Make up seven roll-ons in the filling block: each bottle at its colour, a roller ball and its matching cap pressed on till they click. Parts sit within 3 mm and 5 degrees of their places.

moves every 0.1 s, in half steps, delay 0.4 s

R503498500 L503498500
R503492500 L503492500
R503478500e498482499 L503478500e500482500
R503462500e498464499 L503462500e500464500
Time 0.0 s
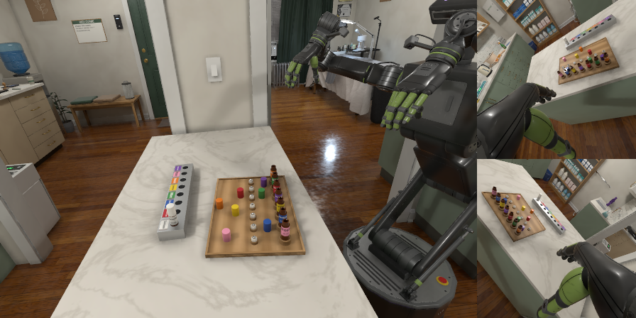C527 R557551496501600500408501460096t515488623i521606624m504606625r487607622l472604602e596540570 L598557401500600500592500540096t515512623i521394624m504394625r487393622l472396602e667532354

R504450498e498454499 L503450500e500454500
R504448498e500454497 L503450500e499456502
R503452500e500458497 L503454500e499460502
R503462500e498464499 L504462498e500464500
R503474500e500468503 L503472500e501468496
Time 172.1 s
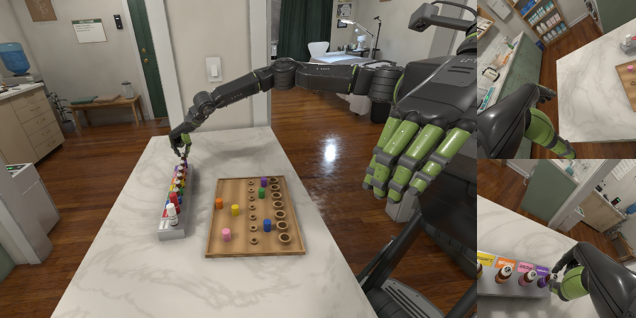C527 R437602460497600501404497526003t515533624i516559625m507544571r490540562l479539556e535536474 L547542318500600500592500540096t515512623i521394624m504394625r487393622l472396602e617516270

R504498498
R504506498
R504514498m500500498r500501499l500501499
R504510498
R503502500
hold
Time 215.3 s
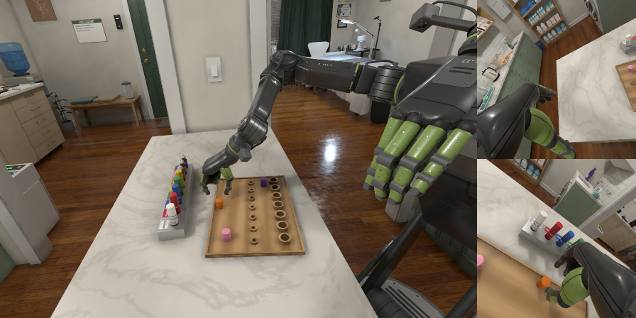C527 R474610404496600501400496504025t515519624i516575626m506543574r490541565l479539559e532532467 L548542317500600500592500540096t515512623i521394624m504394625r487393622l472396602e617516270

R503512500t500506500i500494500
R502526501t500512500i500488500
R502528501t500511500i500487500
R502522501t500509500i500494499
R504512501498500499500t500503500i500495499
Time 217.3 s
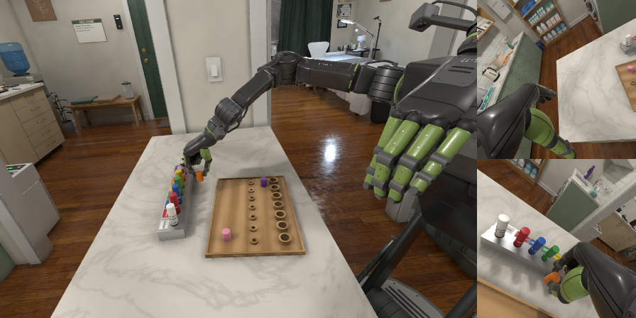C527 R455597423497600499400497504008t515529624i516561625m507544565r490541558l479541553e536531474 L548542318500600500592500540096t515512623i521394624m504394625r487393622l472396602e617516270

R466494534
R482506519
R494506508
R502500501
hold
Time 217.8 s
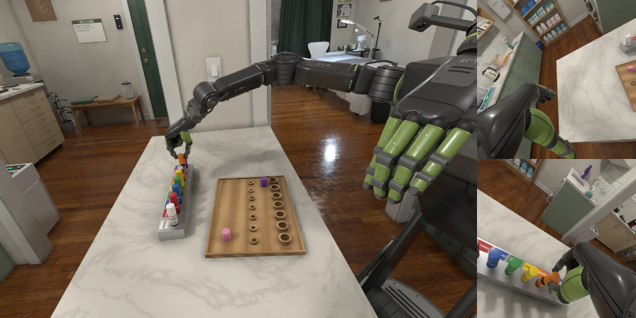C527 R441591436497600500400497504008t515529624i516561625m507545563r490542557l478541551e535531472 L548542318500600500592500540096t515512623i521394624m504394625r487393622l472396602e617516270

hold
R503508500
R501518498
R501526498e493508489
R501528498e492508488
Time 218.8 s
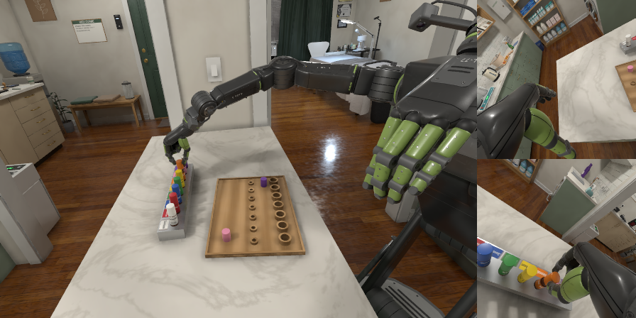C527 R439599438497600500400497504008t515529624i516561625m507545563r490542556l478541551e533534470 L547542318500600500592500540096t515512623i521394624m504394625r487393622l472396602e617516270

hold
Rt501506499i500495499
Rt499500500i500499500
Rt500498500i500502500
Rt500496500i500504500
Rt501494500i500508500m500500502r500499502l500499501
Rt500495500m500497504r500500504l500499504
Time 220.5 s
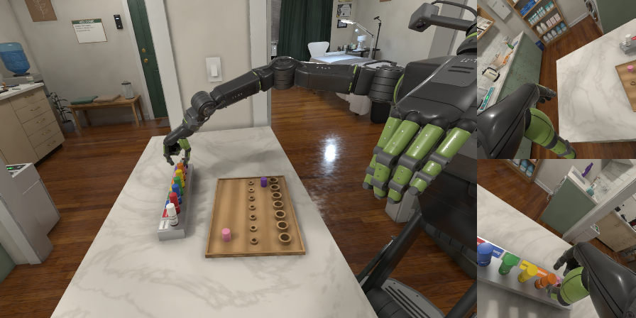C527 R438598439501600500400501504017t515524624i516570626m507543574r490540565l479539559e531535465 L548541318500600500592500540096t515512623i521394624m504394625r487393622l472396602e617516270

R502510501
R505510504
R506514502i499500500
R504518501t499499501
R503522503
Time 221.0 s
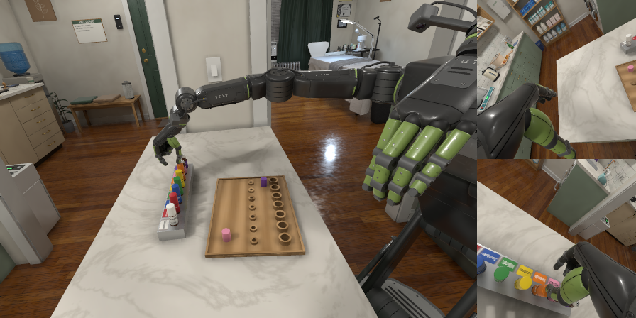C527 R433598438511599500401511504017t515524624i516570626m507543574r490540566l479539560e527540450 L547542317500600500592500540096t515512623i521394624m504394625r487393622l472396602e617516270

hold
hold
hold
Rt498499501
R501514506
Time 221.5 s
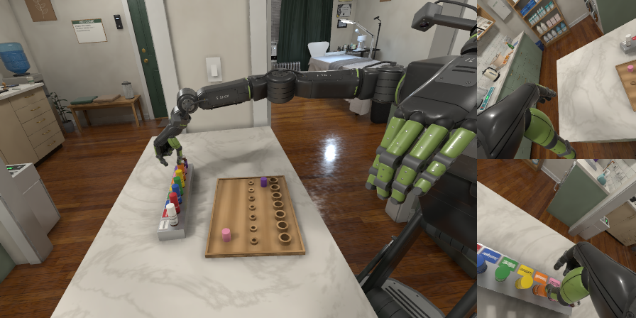C527 R433598438511599499401511504017t516524624i515570626m507543574r490540566l479539560e527541449 L548542317500600500592500540096t515512623i521394624m504394625r487393622l472396602e617516270

R501498506
R499486507503500505500t499500500
R510484506503500513500
R529490503500500518500
R537494502499500520500t501501500
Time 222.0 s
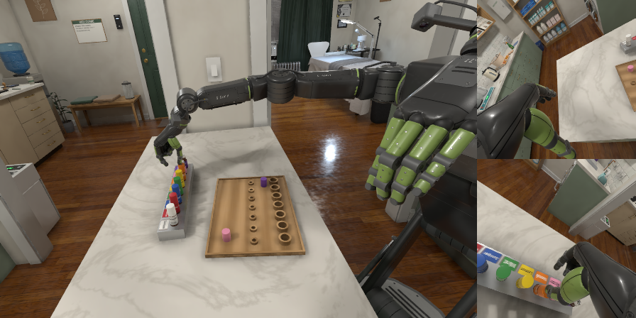C527 R433598438511599499401511504019t515523625i515570626m507543574r490540566l479539560e527541449 L548542317500600500592500540096t515512623i521394624m504394625r487393622l472396602e617516270

R535500495500500516500e523474550
R524516494499500507500
R511526493
R505524497
R504514498
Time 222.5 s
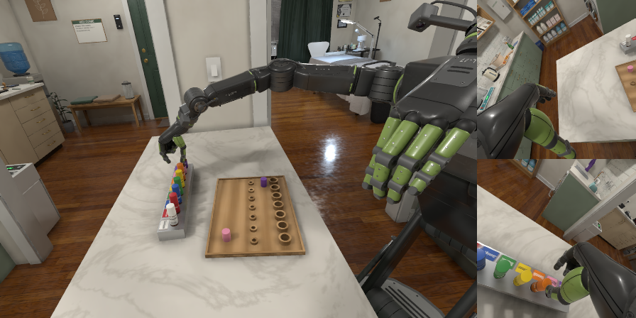C527 R437597439499600500400499504018t514524625i515570626m507543574r490540566l479539560e533533468 L548541318500600500592500540096t515512623i521394624m504394625r487393622l472396602e617516270

R504504501
hold
hold
hold
Rt500507500i500493500
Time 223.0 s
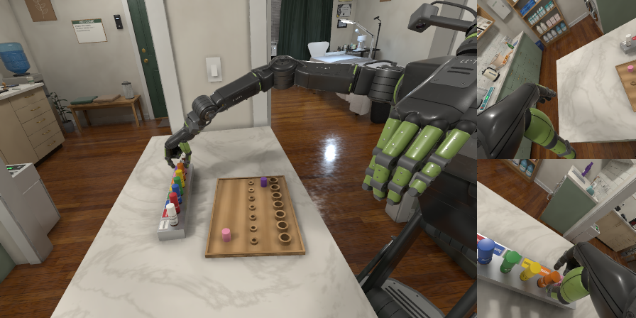C527 R439602438497600500400497504017t515524625i515570626m507543574r490540566l479539560e533534469 L547542318500600500592500540096t515512623i521394624m504394625r487393622l472396602e617516270

hold
Rt500507499i500493499
Rt501505499i501494499r500500499
R503494500t501509498i502491498m500500497r500500497l500500498
R503484500i501492498l501500497
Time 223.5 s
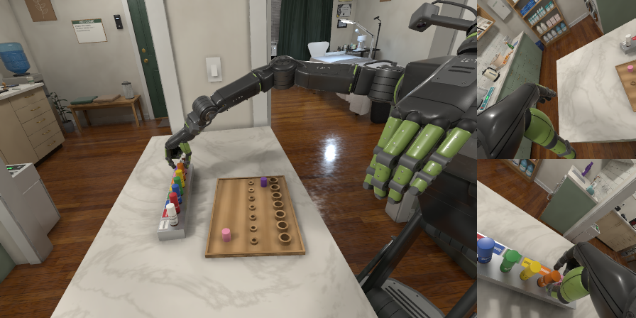C527 R439602438497600500400497504013t515527625i515567626m507543574r490540566l479539560e533534469 L548542318500600500592500540096t515512623i521394624m504394625r487393622l472396602e617516270

R504476498i501492498m500500497r500500497
Rt500507498i500494498m500500497r500500497l501500497
Rt500506498m500500497r500500497
R503496500t500505499i500496499m500500497r500501498
Ri501495499l500501499
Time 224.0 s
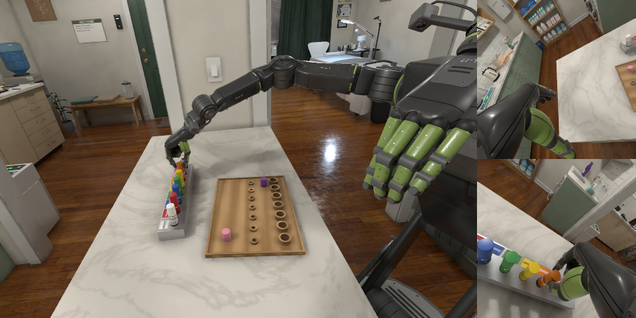C527 R439601438497600500400497504007t515531625i515563626m507543571r490540563l479539558e533534469 L548542318500600500592500540096t515512623i521394624m504394625r487393622l472396602e617516270

Rt501508498i501493498
Rt501507498i501493498m499501499r499501499l500501499
R504504498t501506498i501494498
R504512498i501494499
R503512500t501508498i501493498
Rm500500499r500501499l500500499
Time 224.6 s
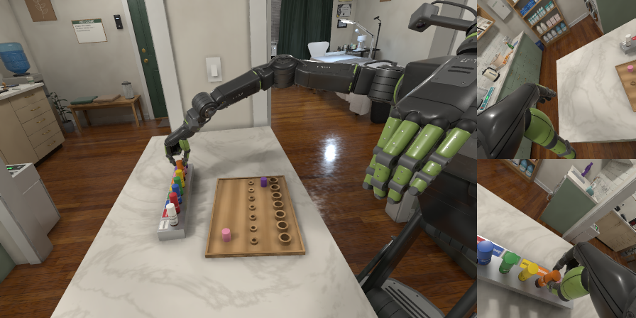C527 R439600438497600500400497504007t515531625i515563625m507544567r490541560l479540555e533533469 L548542318500600500592500540096t515512623i521394624m504394625r487393622l472396602e617516270

R504498498i501492498
Rr500501498
Rm500500499l500501499
hold
Rm500500499
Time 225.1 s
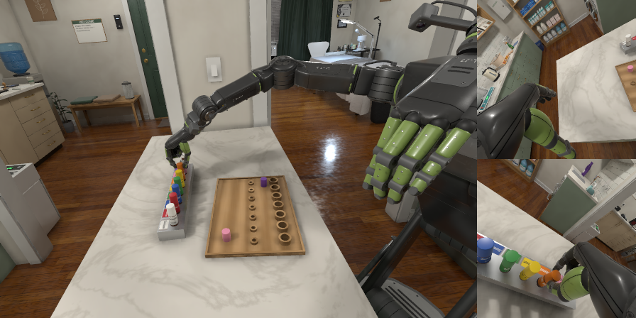C527 R439602439497600500400497504008t515531624i515563625m506545566r490542559l478541554e533534469 L547542318500600500592500540096t515512623i521394624m504394625r487393622l472396602e617516270

R503496500
Ri501493498
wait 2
Rt500506498i500494498
R504498498t500503499i500497499
Rt500499500i500501500
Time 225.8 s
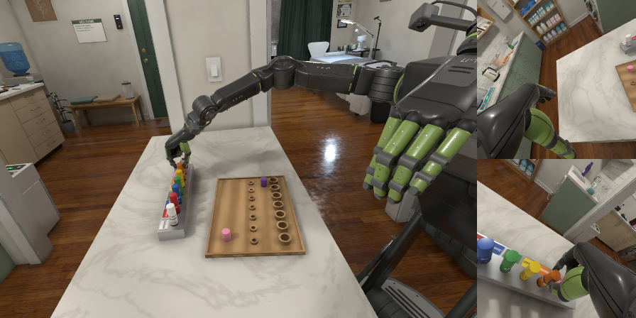C527 R439602439497600500400497504008t515531624i515563626m506544565r490542558l478541552e533534469 L548542318500600500592500540096t515512623i521394624m504394625r487393622l472396602e617516270

R503492500t500497500i500503500
R504474498t500495500i500505500
R509458492502502501500t500489500i500511500m500499503r500499502l500500502
R526462462502504501500i500509500m500498504r500498504l500500503
R545476433500504500500t500494500m500499507r500499503l501498505
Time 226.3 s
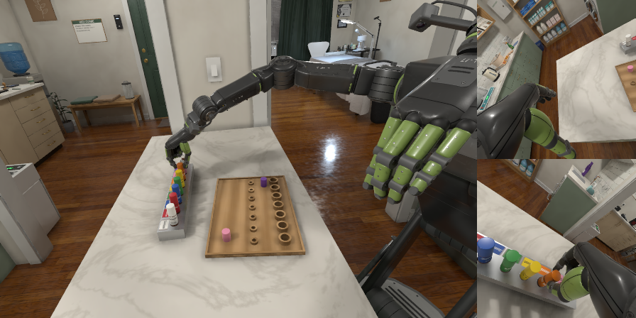C527 R439602438497600500400497504009t515530624i515564626m506544565r490542558l478541552e533534469 L548542318500600500592500540096t515512623i521394624m504394625r487393622l472396602e617516270

R555492416500504500500m500500506r500500502l500499503
R559502411500504500500m500501505r500500502
R557508410500504500500l500500502
R557510410500504500500r500500502e488486459
R559512411500504500500r500500502
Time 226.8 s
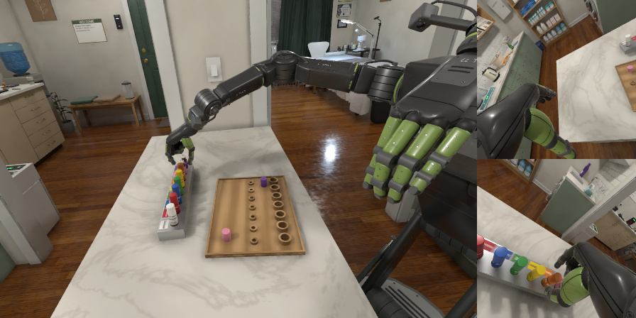C527 R444595431497600500400497506024t515519624i515575625m506543569r490541561l478541556e534530470 L548542318500600500592500540096t515512623i521394624m504394625r487393622l472396602e617516270

R559512411r500500502
R559514411500504500500r500500502l501499501
R557516412
R557518412500504497500r500499501
R556520414
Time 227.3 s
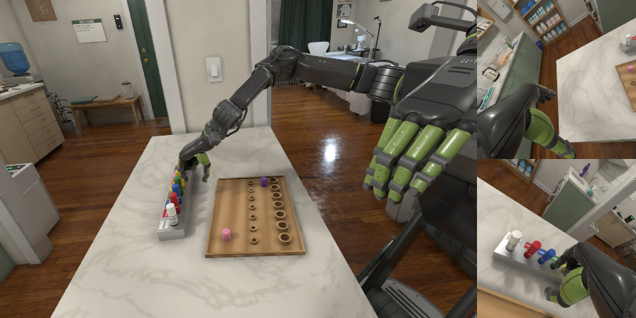C527 R459598406496600500401496510025t515519624i515575625m506544574r490541564l478540559e532526462 L548542318500600500592500540096t515512623i521394624m504394625r487393622l472396602e617516270

R550526422500504500500e492508425
R542528434
R530526455500502500500
R518524476
R508514491
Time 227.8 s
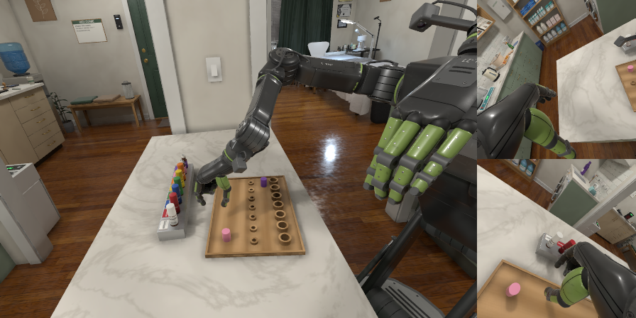C527 R475603382497600500401497513025t515519624i515575625m506544574r490540566l479539560e528527445 L548542317500600500592500540096t515512623i521394624m504394625r487393622l472396602e617516271

hold
hold
hold
hold
hold
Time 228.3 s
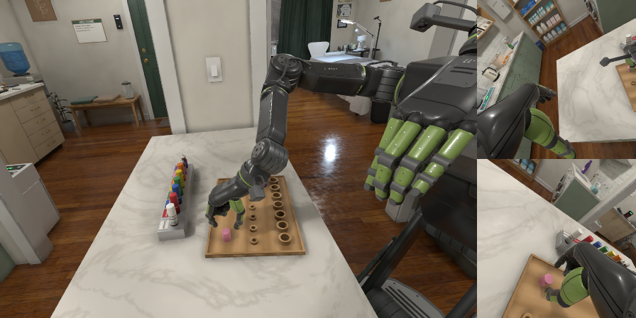C527 R481610371497600501401497515025t515519624i515575625m506544574r490540566l479539560e527530434 L548542317500600500592500540096t515512623i521394624m504394625r487393622l472396602e617516270

hold
R500498503
hold
R502498504
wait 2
R502512501t500512500i500488500
R502528501
R502532501t500512500i500487500
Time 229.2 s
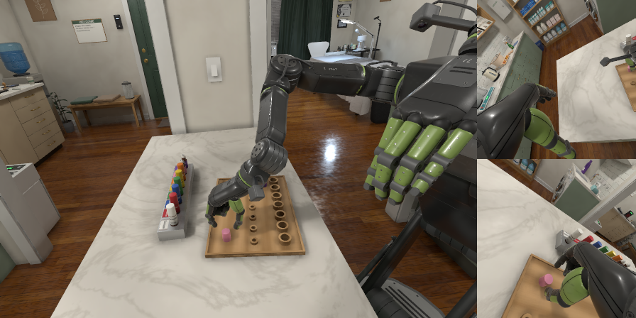C527 R481610371497600501401497515025t515519624i515575625m506544574r490540566l479539560e527530434 L548542317500600500592500540096t515512623i521394624m504394625r487393622l472396602e617516270

R502524501t500503499i500496499
R503512500t501507498i501493498m500500498r500501498l500500498
Rt501511496i502490496m500500497r500500497l501500497
Rm500500497r500500497
R503498503i501490497m500500497r500500497l501501497
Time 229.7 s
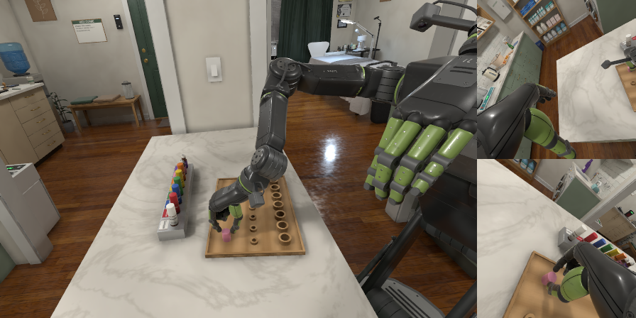C527 R481616371497600501401497515009t515530625i515564626m506544574r490540566l479539560e527533433 L548542317500600500592500540096t515512623i521394624m504394625r487393622l472396602e617516270

R499482507m500500497r500500497
R493462518m500500497r500500497l500500498
R479452540m500500497r500500497l500500498
R467452564
R459458580m500500497r500501497l500501498
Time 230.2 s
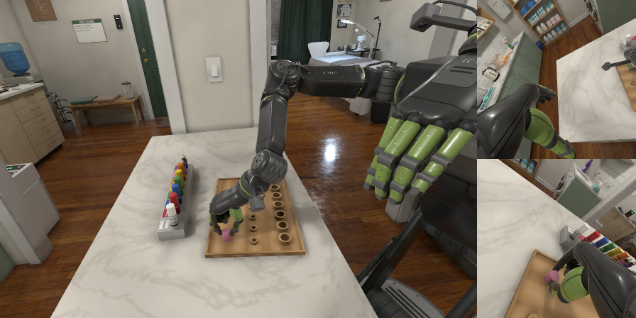C527 R481617371497600501401497515007t515531623i515563625m506544570r490540562l479540556e527533434 L548542317500600500592500540096t515512623i521394624m504394625r487393622l472396602e617516270

R457466586
R454470589m500500497l500501498
R454470589e514490558
R454472586m500501498r500501499l500501499e515502560
R455474588e514516558
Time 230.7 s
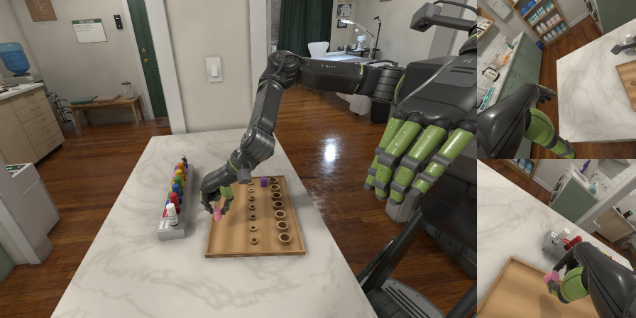C527 R474606384497600501401497515007t515531623i515563625m507544566r490540558l479540553e528528445 L548542317500600500592500540096t515512623i521394624m504394625r487393622l472396602e617516270

R454476589
R454474589r499502499
R454474586
R454476586
R455478588
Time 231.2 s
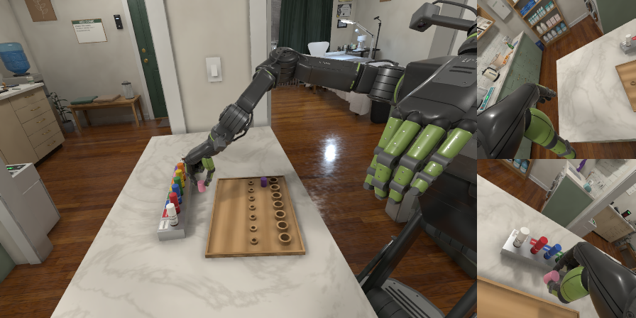C527 R461599408497600501401497515007t515531623i515563625m507545563r490542556l478542551e532528463 L548542318500600500592500540096t515512623i521394624m504394625r487393622l472396602e617516270

R457480586
R459482580
R465488570
R475498549
R484504528
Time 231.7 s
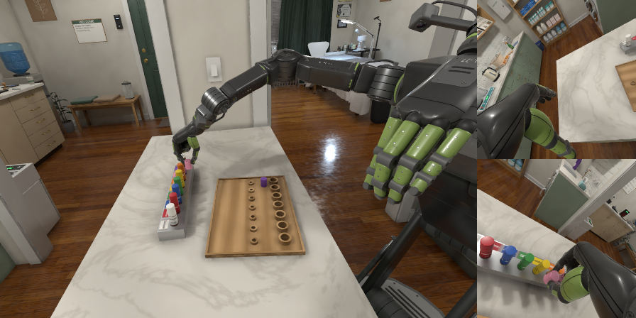C527 R446593435497600501401497515007t515531623i515563625m507545563r490543556l478542551e536530474 L548542318500600500592500540096t515512623i521394624m504394625r487393622l472396602e617516270

R495504512
hold
hold
R503496500
hold
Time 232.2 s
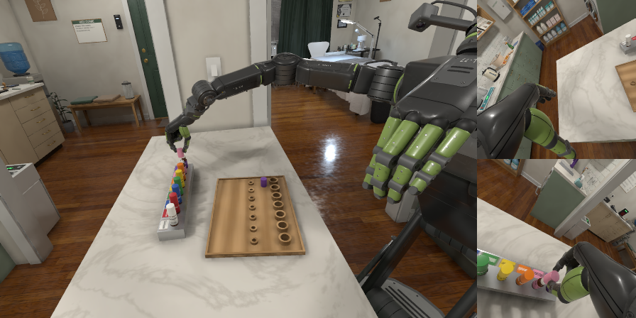C527 R439592449497600501401497515007t515531623i515563625m507545563r490543556l478542551e535532474 L548542318500600500592500540096t515512623i521394624m504394625r487393622l472396602e617516270

R503502500
R503512500
R503522500
R504528498
R504528498
R504526498
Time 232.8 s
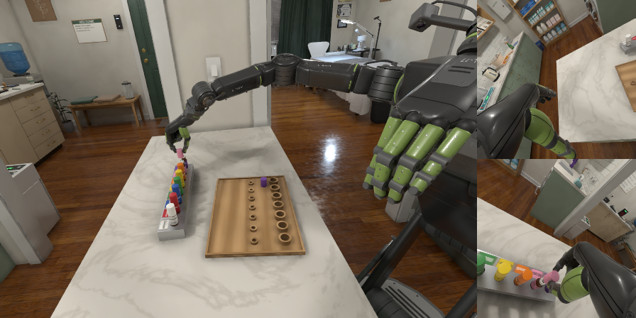C527 R438594450497600501401497515007t515531623i515563625m507545563r490543556l478542551e535533474 L548542318500600500592500540096t515512623i521394624m504394625r487393622l472396602e617516270

R503516500
R503504500
R504498498
hold
hold
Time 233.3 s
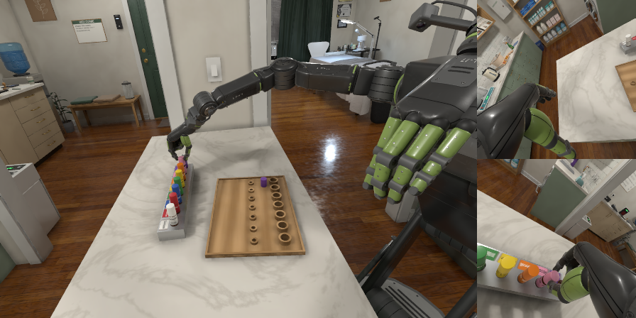C527 R438601450497600501401497515007t515531623i515563625m507545563r490543556l478542551e534536473 L548542318500600500592500540096t515512623i521394624m504394625r487393622l472396602e617516270

hold
hold
R504498498
hold
R504498498
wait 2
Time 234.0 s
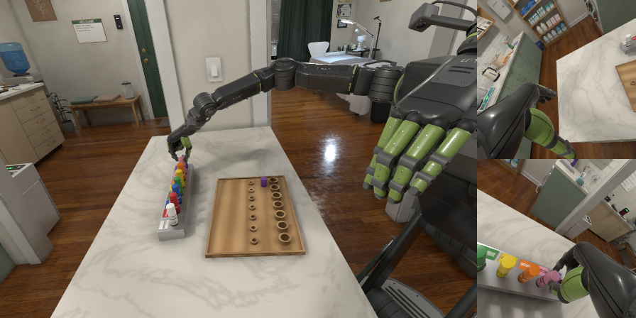C527 R438601450497600501401496515007t515531623i515563625m507545563r490543556l478542551e534536473 L548542318500600500592500540096t515512623i521394624m504394625r487393622l472396602e617516270

Rt501505499i501495499
Rt500499500i500499500
Rt500498500i500502500
Rt500496500i500504500
Ri500504500
Ri500503500m500500501r500499501l500500501
Rt500498500i500502500m500499505r500498504l501498503
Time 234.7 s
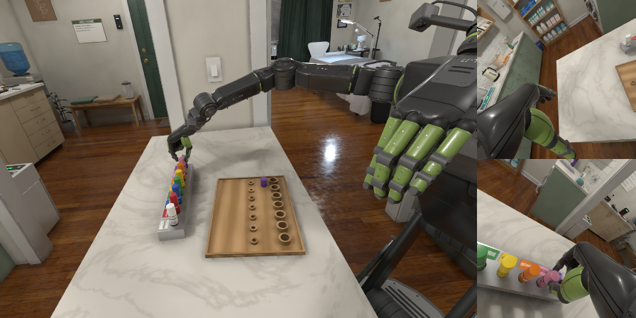C527 R439602450497600501401496515010t515529624i515564625m507545563r490543556l478542551e534536473 L548542318500600500592500540096t515512623i521394624m504394625r487393622l472396602e617516270

Rt500498500i500502500m500500506l500499503
R504488498t500498501m500500506r500499506l501498505
R503474500t500498501m500500503
R497470500498500493500m500500502r500500502l500500503
R486476501497500479500m500500502r500500502l500500502
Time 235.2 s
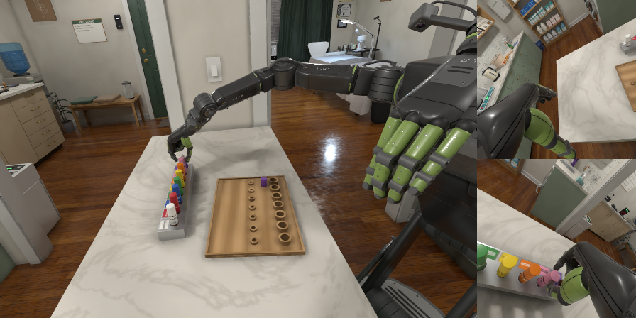C527 R439602450497600501401497515015t515526624i515568625m507544566r490541558l478541553e534536473 L548542318500600500592500540096t515512623i521394624m504394625r487393622l472396602e617516270

R477486499497500479500r500500502
R471494497499500489500m500500502
R476502501500500497500m499500502r500500502l501500501
R492508501
R503510503m500500502
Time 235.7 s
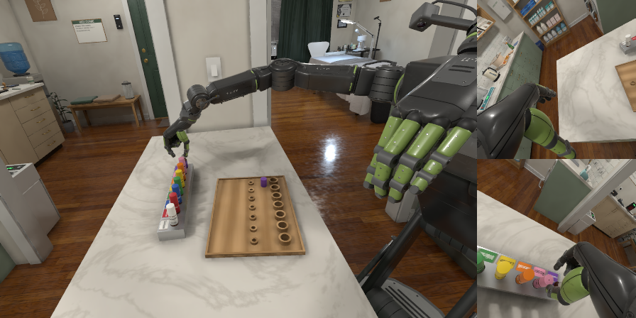C527 R436597450507600499401508515018t515524625i515569625m507544571r490541564l478539558e531537464 L548542318500600500592500540096t515512623i521394624m504394625r487393622l472396602e617516270

R506510502r500499501
R505514504m500499501
R503518503
R503520503
hold
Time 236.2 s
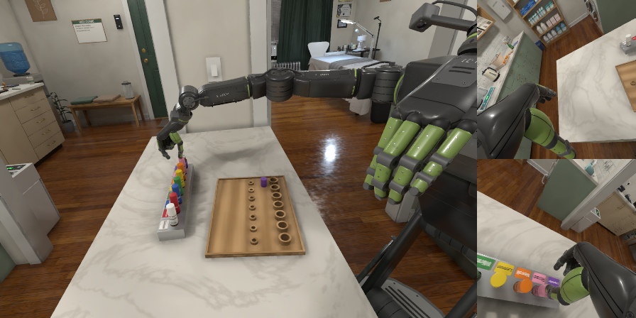C527 R432598450509600498402509515018t515524625i515570625m506544574r490541566l479539559e528541454 L548541318500600500592500540096t515512623i521394624m504394625r487393622l472396602e617516270

hold
hold
R502502504
R500486503503500503500t499499500
R505480504505500509500t499499500
R523486501503500515500t500499500e524462580
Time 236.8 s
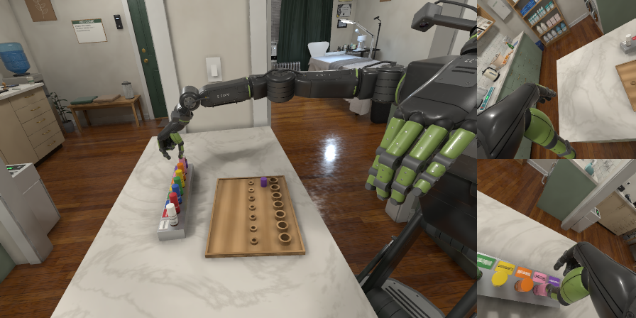C527 R433599450509600498402509515016t515525624i515569625m506543574r490540566l479539559e528542453 L548542317500600500592500540096t515512623i521394624m504394625r487393622l472396602e617516270

R538494498502500517500e531460581
R539500496500500516500t501500500e525476560
R525512492
R512524492
R504524495
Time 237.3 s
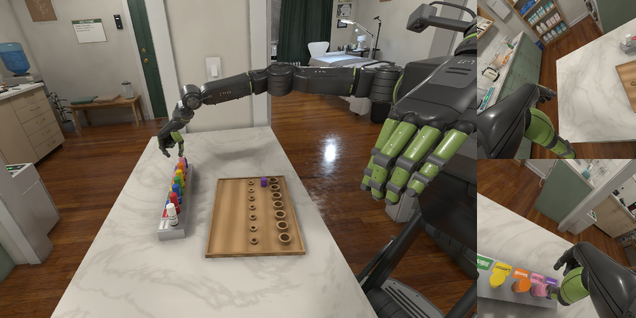C527 R433597450504600500401504515017t515524624i515569625m506543574r490540566l479539559e531536463 L547542318500600500592500540096t515512623i521394624m504394625r487393622l472396602e617516270

R504518498
R504506498
R506498499
hold
hold
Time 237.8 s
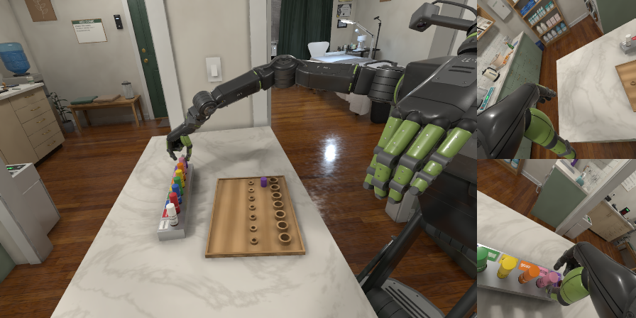C527 R438601449497600500401497515018t515524624i515569625m506543574r490540566l479539559e534534472 L547542318500600500592500540096t515512623i521394624m504394625r487393622l472396602e617516270

Rt500505500i500496500
hold
Ri500496500
Rt500504500i500496500
Rt500504500i500496500
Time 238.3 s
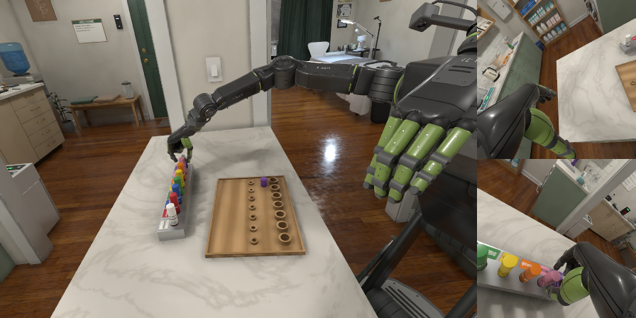C527 R439602449497600500401497515017t515524624i515569625m506543574r490540566l479539559e534535472 L548542318500600500592500540096t515512623i521394624m504394625r487393622l472396602e617516270

Rt500502499i500497499r500500499
Rt500506498i500494498m500500497r500500497l500500498
hold
Rt500506499m500500497r500500497l501500497
R504486498m500500497r500500497
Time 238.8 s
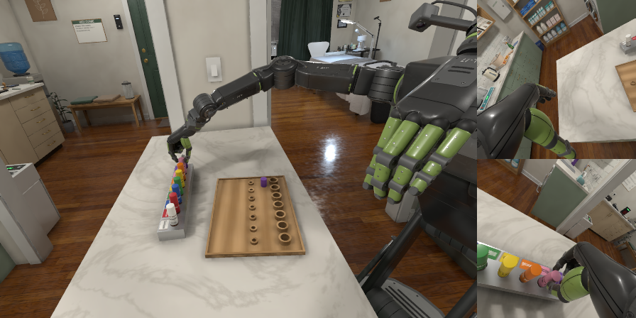C527 R439602449497600500401497515008t515530624i516564626m506543574r490540566l479539559e534535472 L548542318500600500592500540096t515512623i521394624m504394625r487393622l472396602e617516270

R504476498m500500497r500500497l501501498
R503480500i501494499m500500497r500500497l500500498
hold
Rt500506499m500500497r500501498l500500498
hold
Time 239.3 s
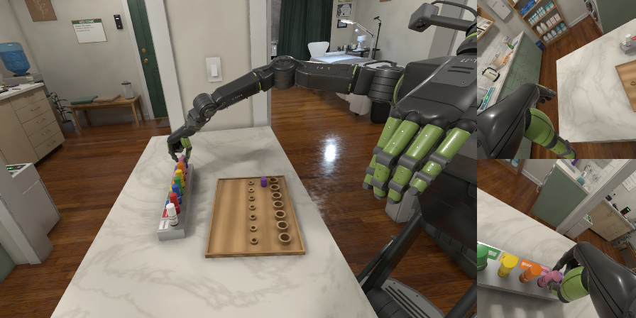C527 R439602449497600500401497515007t515531624i515563625m506543571r490540562l479539556e534534472 L547542318500600500592500540096t515512623i521394624m504394625r487393622l472396602e617516270

hold
R504496498t501507498m500501498r500501499l500501499
R504498498
R504506498
R503514500r500501499
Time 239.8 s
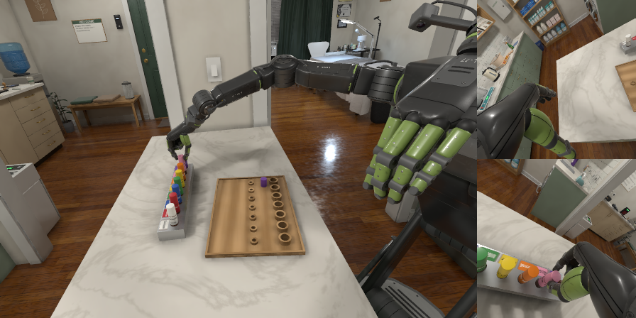C527 R438600449497600500401497515007t515530624i515563625m506543566r490540559l479540553e534534472 L548542318500600500592500540096t515512623i521394624m504394625r487393622l472396602e617516270

R503510500
hold
hold
hold
hold
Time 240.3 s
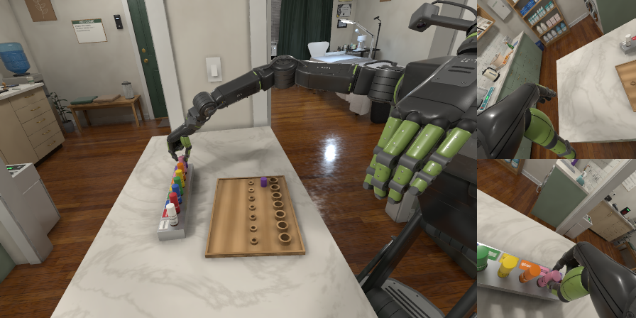C527 R439602449497600500401497515008t515531624i515563625m506544564r490541558l478541552e534535472 L548542318500600500592500540096t515512623i521394624m504394625r487393622l472396602e617516270

Rt500505499
R504498498t500502499i500498499
Rt500499500i500501500
R503492500t500497500i500503500
R503474500502502501500t500496500i500505500
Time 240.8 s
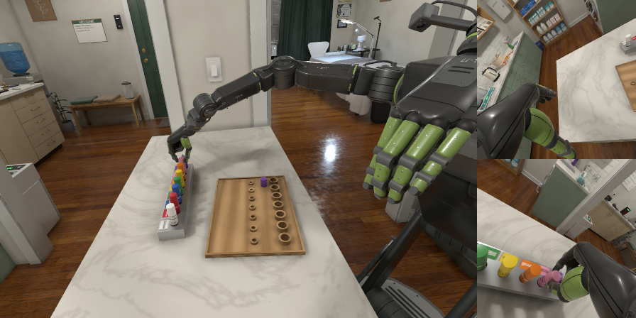C527 R438602449497600500401497515008t515531624i515563625m506544564r490542558l478541552e534535472 L548542318500600500592500540096t515512623i521394624m504394625r487393622l472396602e617516270

R511458496t500489500i500511500m500500502r500499502l500499502
R543466489500504500500t500491500i500509500m500500504r500497503l501498503
R574480483500504500500m500499507r500499506l501499505e532492555
R593492479500504500500m500499507e538498560
R600502477500504500500m500500505l500500503
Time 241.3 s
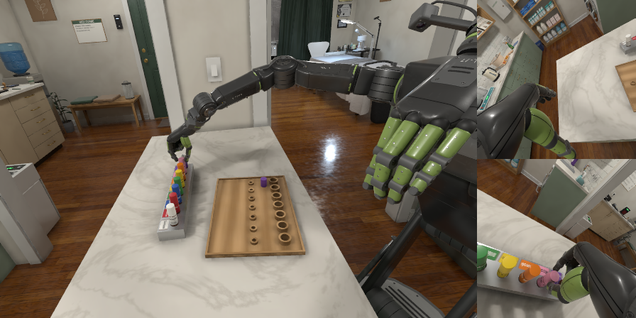C527 R438600449497600501401497516012t515528624i515566625m506544564r490542558l478541552e534534472 L547542318500600500592500540096t515512623i521394624m504394625r487393622l472396602e617516270

R601512475500504500500m500500503r500500502
R600514474r500500502l500500502
R600516474500504497500
R600518474500504497500
R599518476500504500500
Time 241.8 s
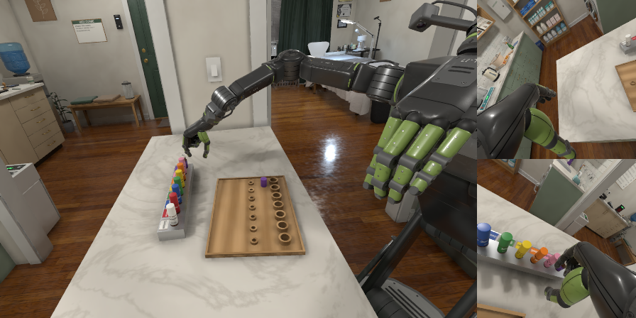C527 R457596445496600501402496519025t515519624i515575625m506543573r490541564l479539558e543531486 L548542318500600500592500540096t515512623i521394624m504394625r487393622l472396602e617516270

R601520475
R601522475500504497500
R599522476500504497500
R587522477501504498500
R575524482501504498500
